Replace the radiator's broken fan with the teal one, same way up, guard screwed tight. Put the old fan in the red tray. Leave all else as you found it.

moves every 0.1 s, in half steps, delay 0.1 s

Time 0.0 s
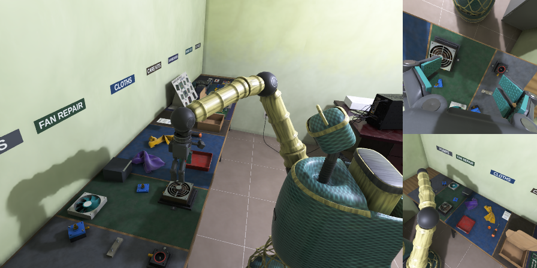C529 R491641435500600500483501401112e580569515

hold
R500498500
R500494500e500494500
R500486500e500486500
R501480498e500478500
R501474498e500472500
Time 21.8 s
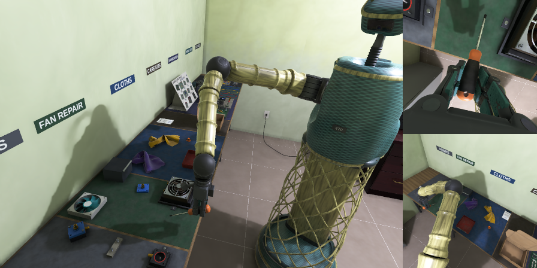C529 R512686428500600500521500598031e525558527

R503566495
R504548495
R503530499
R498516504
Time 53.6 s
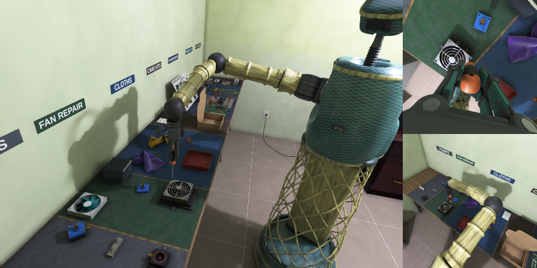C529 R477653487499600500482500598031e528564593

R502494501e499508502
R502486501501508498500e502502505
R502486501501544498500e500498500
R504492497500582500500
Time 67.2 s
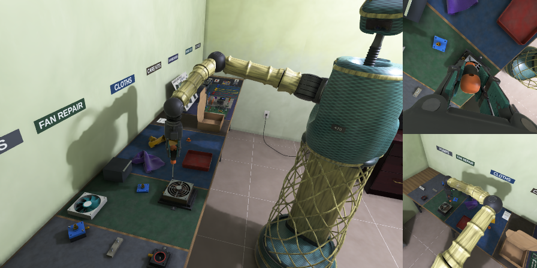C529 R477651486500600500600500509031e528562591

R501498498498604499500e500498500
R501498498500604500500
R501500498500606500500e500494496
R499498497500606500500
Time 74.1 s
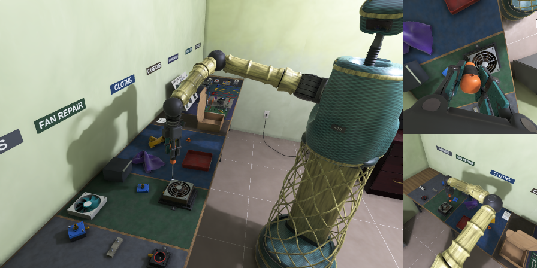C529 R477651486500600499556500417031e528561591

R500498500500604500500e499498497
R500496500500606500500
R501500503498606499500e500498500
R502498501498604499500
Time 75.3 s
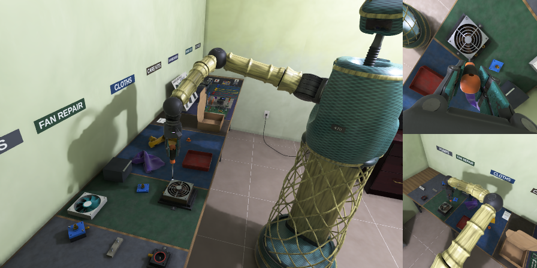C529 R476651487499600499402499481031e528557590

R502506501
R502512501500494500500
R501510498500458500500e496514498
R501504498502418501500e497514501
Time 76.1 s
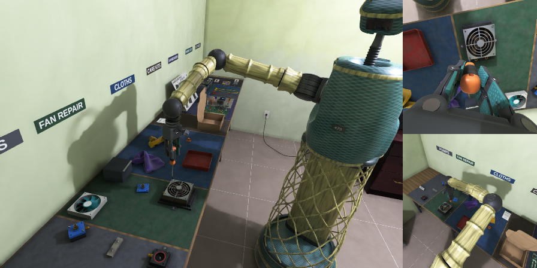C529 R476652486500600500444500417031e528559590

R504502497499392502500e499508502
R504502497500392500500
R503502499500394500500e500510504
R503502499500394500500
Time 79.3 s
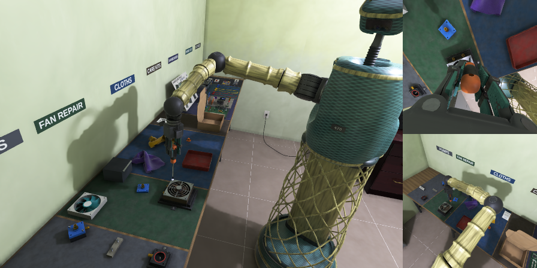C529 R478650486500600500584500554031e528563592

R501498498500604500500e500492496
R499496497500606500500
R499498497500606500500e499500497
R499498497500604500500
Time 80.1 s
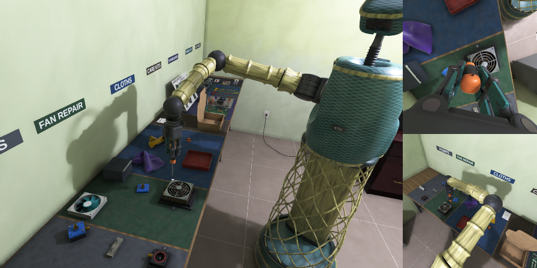C529 R477650486500600500555500417031e528561591

R500498500498604499500
R500498500498604499500
R501498503500604500500e501494498
R502498501500606500500
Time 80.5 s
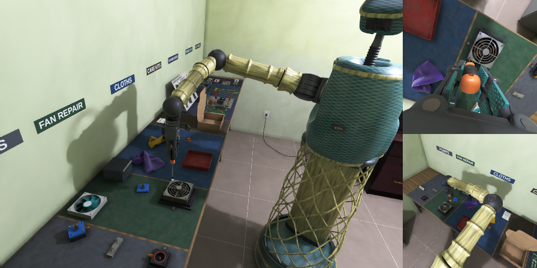C529 R476650486500600499482499402031e528560591

R502500501500606500500e500500500
R502496501498604499500
R501498503498604499500
R502498501498602499500e501492498
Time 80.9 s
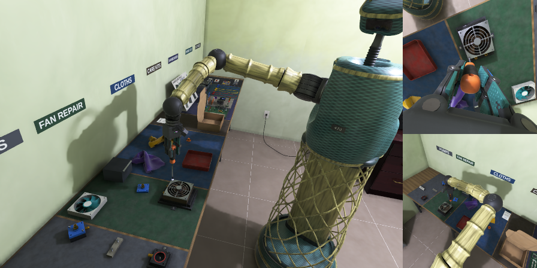C529 R476651487500600500418499443031e528559591

R503498499500570500500
R503498499500530500500
hold
R502498501
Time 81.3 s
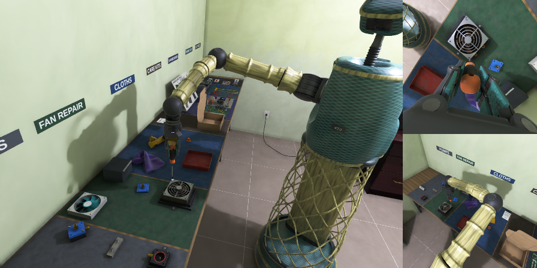C529 R476650487499600499402499481031e528557590

hold
hold
R503506499
R503514499500494500500
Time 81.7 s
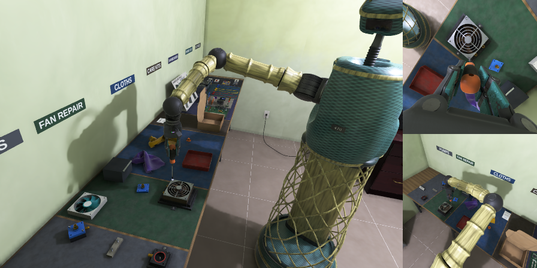C529 R476651487499600499402499481031e528557591

R503512499502458501500e497508496
R501504498502418501500e498508499
R501504498500398500500
R501504498500394500500e499508502
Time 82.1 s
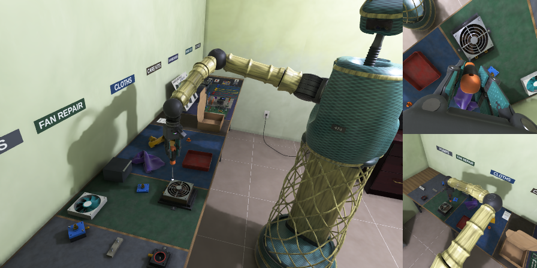C529 R477652486500600500417500444031e528559590

R501504498500394500500
R502504496500394500500e499510502
R502504496501394503500
R504504497499394502500e500508504
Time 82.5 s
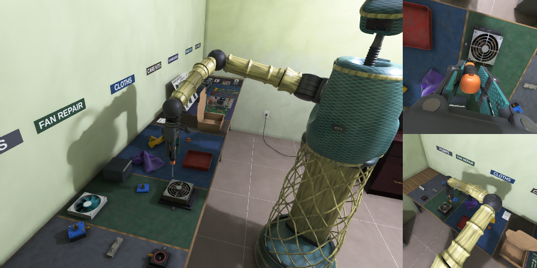C529 R477652486500600500480500402031e528560590

R503504499500394500500
R503504499500394500500e500510504
R504504497500394500500
R504504497500394500500
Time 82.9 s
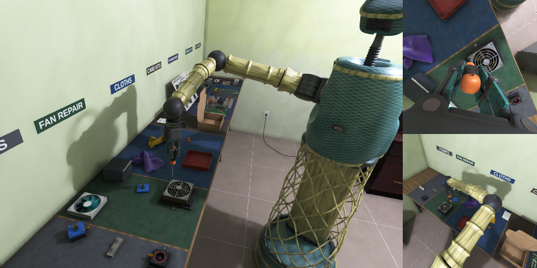C529 R477652486500600500554500416031e528561590

R504504500500394500500e501508507
R504504500498394499500
R504504502498392499500
R504504500500392500500e501510507
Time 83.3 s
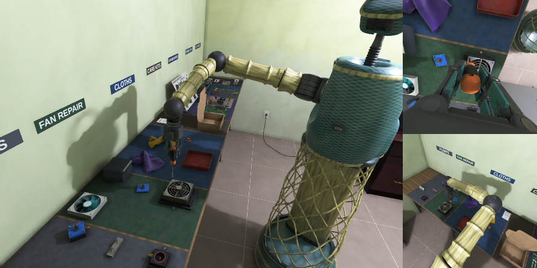C529 R477652486499600500598501478031e528562591

R504504500500394500500
R502504501500394500500
R502504501501396498500e500510504
R502504501501394498500
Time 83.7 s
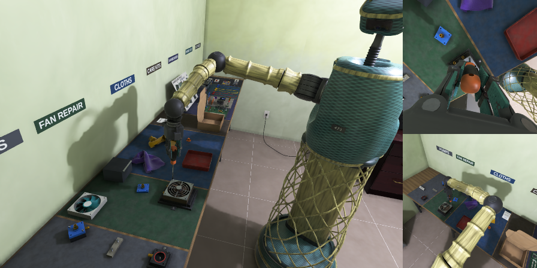C529 R478652486499600500584501554031e528563592

R501504503501394498500
R501504503501394498500
R501504503500394500500e500510504
R501504503500394500500
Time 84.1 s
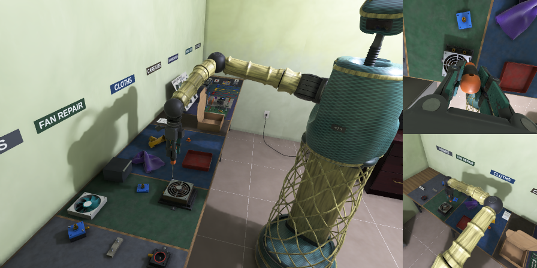C529 R477652487499600500523500597031e528564592

R501504503501394498500
R499504502503394499500e500504500
R500504500503396499500
R500504500502414501500
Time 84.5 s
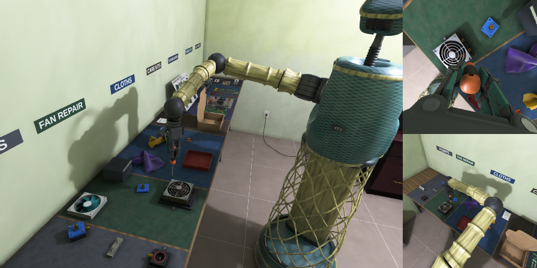C529 R477652487499600499448500585031e528565593

R500504500500454500500
hold
hold
hold
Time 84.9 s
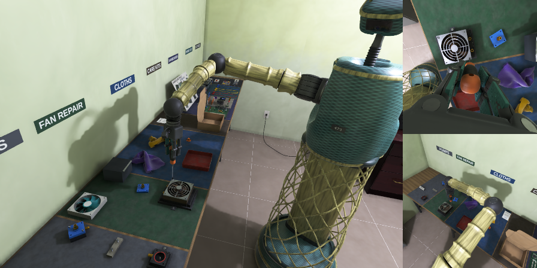C529 R477652487500600499425500566031e528565593

R503496499
R503488499500506500500
R503486499501542498500e500500500
R503490499501582498500e500500500
R504496497500600500500e500498500
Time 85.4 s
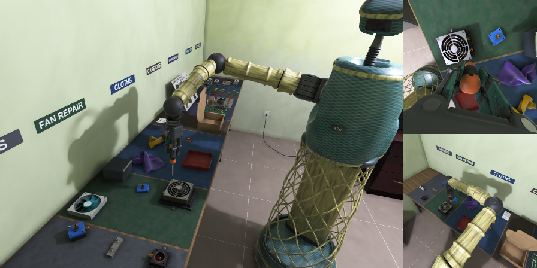C529 R477651487500600499434500575031e528565593

R504498497500604500500
R504500497500604500500
R504498497500604500500e500500500
R504498497500604500500
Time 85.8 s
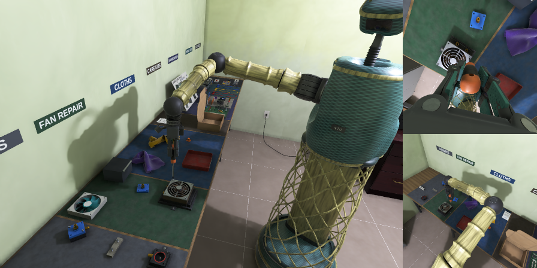C529 R477650487500600500504500600031e528564593

R503500499500606500500
R502496496500606500500e499498497
R502498496500604500500
R501500498498604499500
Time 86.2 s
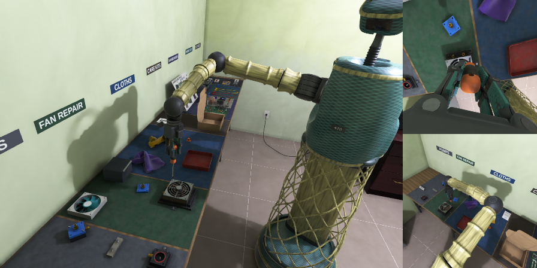C529 R478650486500600500573500568031e528563592

R499498497498606499500
R501498498500604500500e500494496
R501496498500604500500
R501498498500604500500e499500497
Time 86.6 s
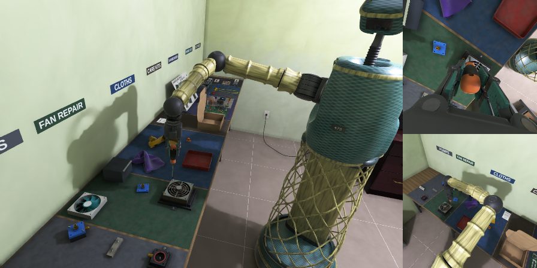C529 R477650486500600500600500497031e528562592

R499498497498606499500
R500500500498606499500
R500498500500604500500e500492496
R501496498501604498500
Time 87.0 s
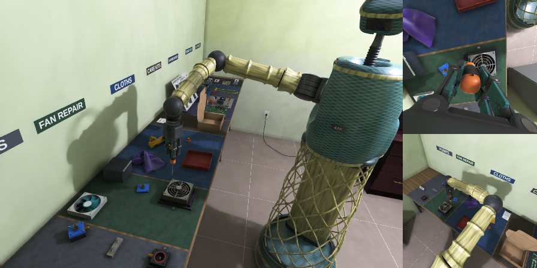C529 R477651486499600499569500428031e528561591

R500496500500604500500e499498497
R500496500500606500500
R501500503498606499500
R500498500498604499500e502494501
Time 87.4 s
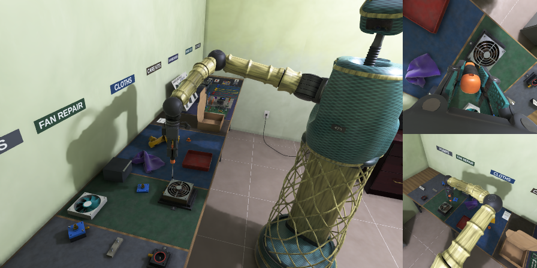C529 R477650486500600500498500400031e528560591

R502498501500602500500
R502498501500570500500
R503498499500528500500
hold
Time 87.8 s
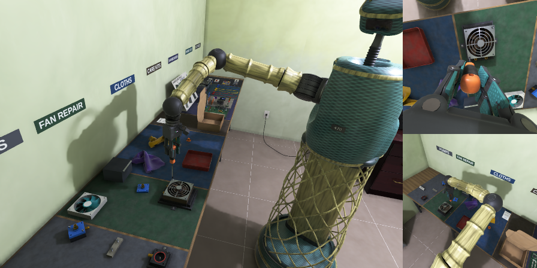C529 R476650486500600500436500423031e528558590

hold
R501498498500500500500
R501498498
R501506498e498508499
R503516499500492500500e498510499
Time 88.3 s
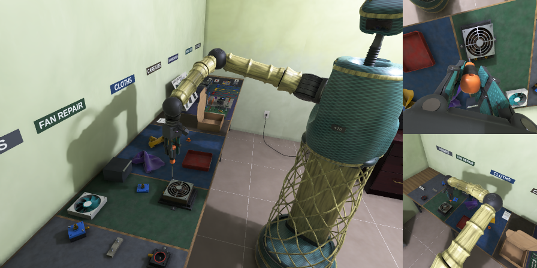C529 R476651486500600500434500425031e528558590

R503512499500458500500e498510499
R501506498500418500500e499508502
R501506498500398500500
R502506496499394502500e499508502
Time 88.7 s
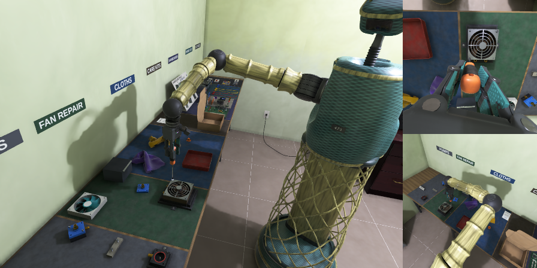C529 R476652486500600500459500409031e528560590

R504506497499394502500
R503506499499394502500e500508504
R501506498500394500500
R501506498500394500500e500510504
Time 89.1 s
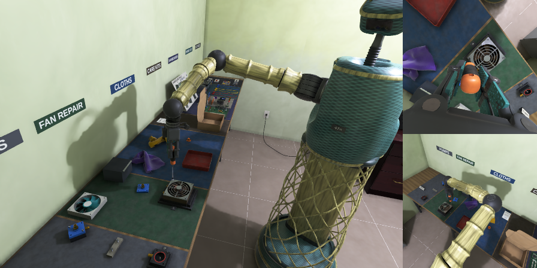C529 R477652486500600500535500406031e528560590

R503506499499394502500
R504506500497394501500e500514509
R503506499497394501500
R503506499500392500500
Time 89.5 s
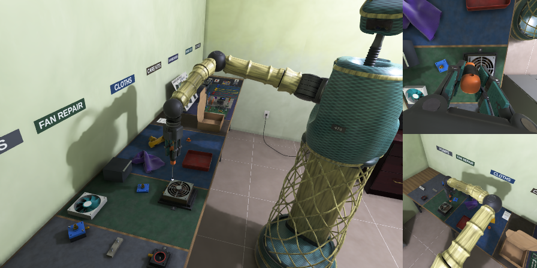C529 R477652486500600500591501458031e528562590

R503506499500394500500e500510504
R502506501500394500500
R502506501498394499500
R501506503498394499500e501508507
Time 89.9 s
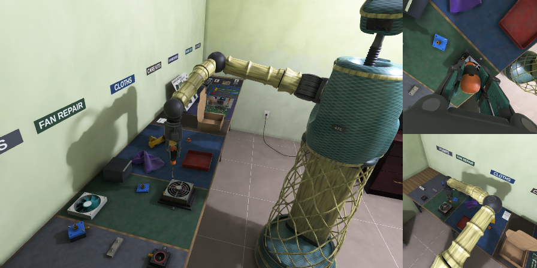C529 R477652486499600501594500534031e528563591

R502506501500394500500
R502506501500394500500e501512507
R501506503500394500500
R501506503500394500500
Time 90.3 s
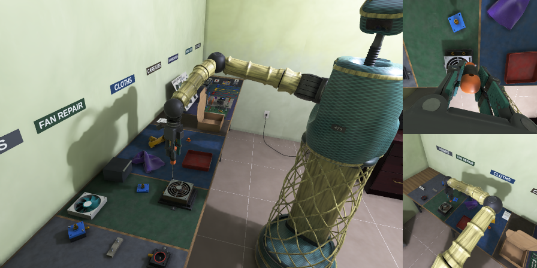C529 R477652486499600500543500590031e528564592

R499506502500394500500
R499506502500394500500e499508502
R497506501500394500500
R497506501500398500500e499510502
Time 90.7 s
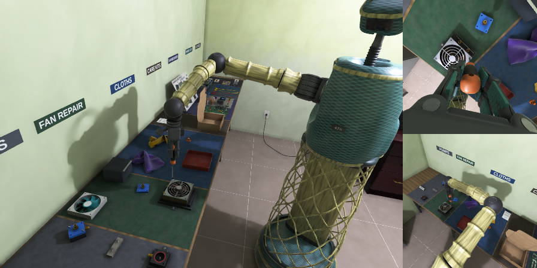C529 R477652487499600500467500594031e528565593

R500506500500430500500
R502506501500470500500
hold
hold
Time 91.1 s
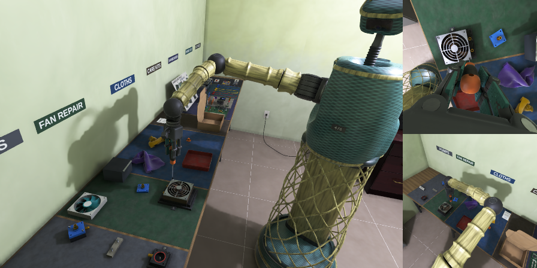C529 R477652487499600500425500566031e528566593

R501494498
R501484498500504500500
R503474493500526500500
R510474489500552500500
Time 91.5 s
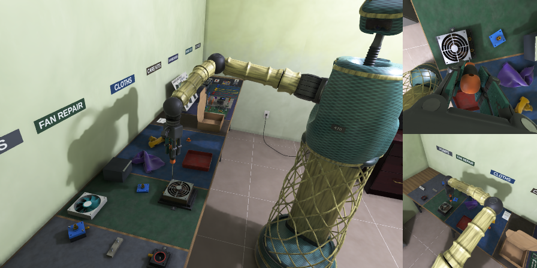C529 R477650487500600499427500569031e528565593

R513482482500574500500e498492490
R515492478500590500500e497494488
R515498478501596498500e496494485
R514498480500598500500e496492485
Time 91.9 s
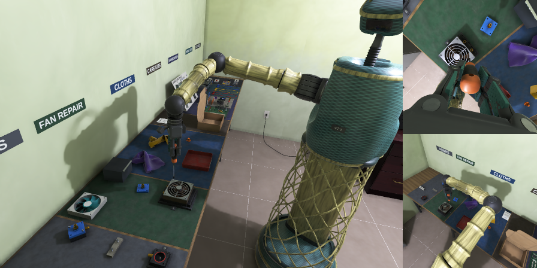C529 R479647483500600500477500597031e528563591

R514498480500598500500e496492485
R515498478500598500500e496494485
R516498477498598499500
R513498477498600499500
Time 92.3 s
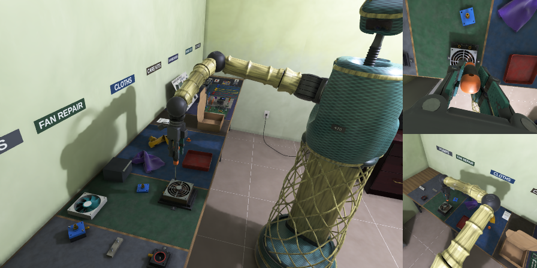C529 R482647479500600500547500588031e527562588

R513496477500598500500e496490480
R513498477500598500500e496492480
R513498477500598500500e496492480
R512496479498598499500e497490483
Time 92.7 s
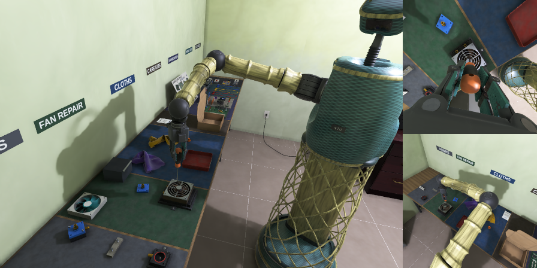C529 R485647474500600500594500534031e526560584

R512496479498598499500e498486481
R510498480500598500500e498488481
R510498480501598498500e497490479
R512498479501600498500e498490481
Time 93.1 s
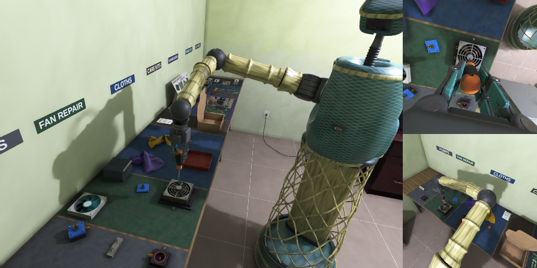C529 R487647470500600500593500463031e526557580

R512498479500600500500e498490481
R511498481500598500500e499488484
R511496481500598500500e500486482
R512496479500600500500e503462470
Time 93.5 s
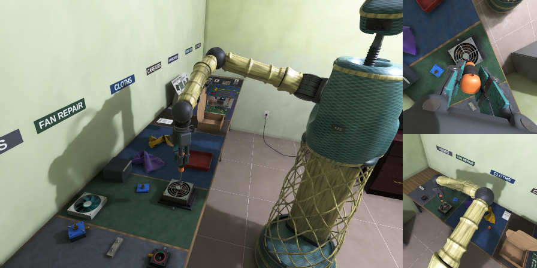C529 R489647466500600500543500410031e525555576

R515498478500602500500e514416449
R516496477500604500500e524384427
R514494480500606500500e524404432
R513494482500604500500e516444452
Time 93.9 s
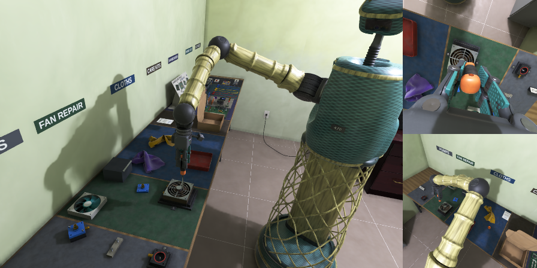C529 R491647461500600500469500405031e528539565

R512498484500604500500e511466463
R511498483500604500500e512466461
R514498480500606500500e514464458
R517498479500602500500e516464459
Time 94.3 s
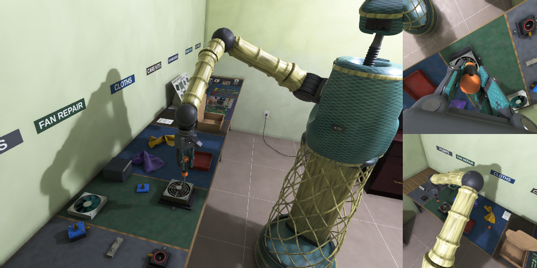C529 R493647458500600500411500454031e531529556

R515504483500580500500e514472462
R510510489500554500500e512476461
R504510497500528500500e509484473
hold
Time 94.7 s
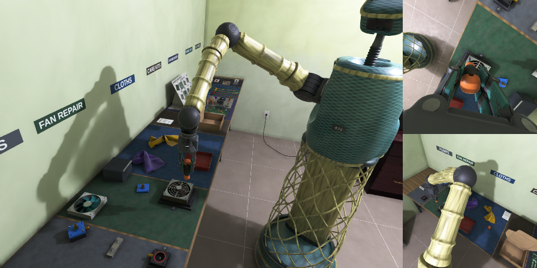C529 R496648455500600500400500505031e534523547

hold
R503496499500500500500
hold
Re503494493
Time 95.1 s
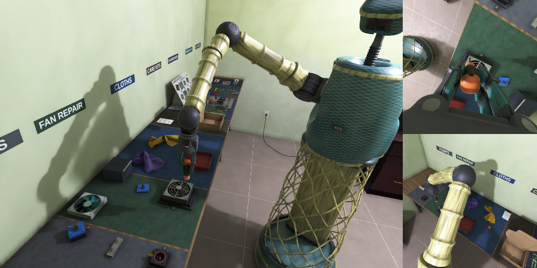C529 R496648455500600500400500507031e535522546

R501500498500498500500e506490487
R501498498500496500500e509486486
R502498501500496500500e509486486
R502498501500496500500
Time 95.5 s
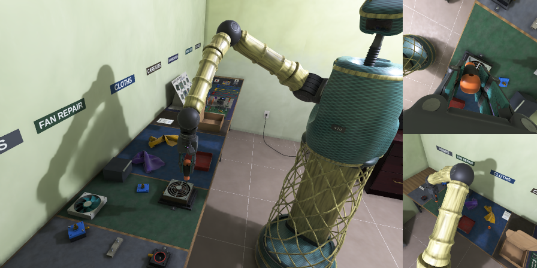C529 R496649455500600500400500505031e536520544

R503498499500494500500
R501500498500494500500
R500500500500496500500
R502498501499496502500
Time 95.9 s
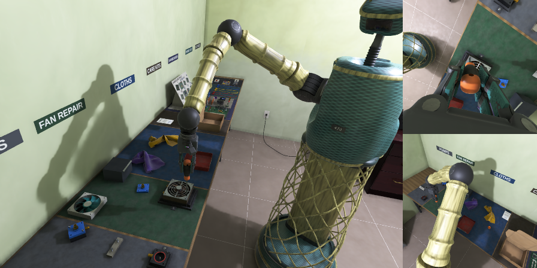C529 R496649455500600500400500502031e536519543

R503498499499494502500
R503498499500494500500
R503498499500496500500
R501500498500496500500
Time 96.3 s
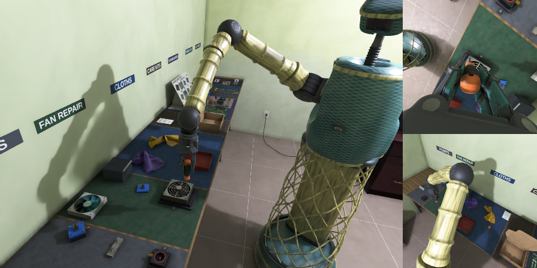C529 R496649455500600500400500498031e536519543

R500500500500494500500
R502498501500494500500
R503498499500494500500
R503498499500494500500
